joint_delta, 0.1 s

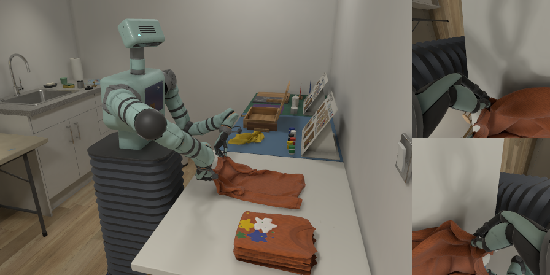R joints 78 63 -106 114 -67 31 2, 372 -110 75, 43 71 -56, -83 7 -55, 0, tips 15 32 105, 19 43 106, 4 35 103. L joints 14 17 -8 112 115 -138 -116, 372 114 75, 42 -72 -55, 83 6 55, 0, tips 14 -35 105, 19 -42 106, 4 -40 105. Torso joints 291. Base. Camera 673 -1225 690, -26 90 -35, 96 27 -3

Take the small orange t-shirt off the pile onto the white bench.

R526481439519465442540500t502532484i496477488m501494496 L466491491523459502464500t502470484i495522488m500510494 B500500500
